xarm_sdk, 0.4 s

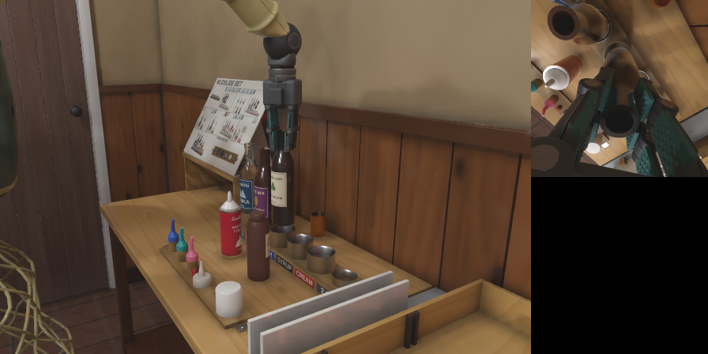R 795 -335 288, 0 0 -100, 70 -72 1, 24. Camera 364 -1266 481, 37 89 -26, 92 -38 -1
arm.set_servo_cartesian([795.3, -335.2, 287.7, 179.7, 0.1, 44.3])
arm.set_gripper_position(185)

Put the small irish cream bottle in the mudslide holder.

arm.set_servo_cartesian([795.1, -332.0, 286.2, 179.7, 0.1, 44.6])
arm.set_gripper_position(0)
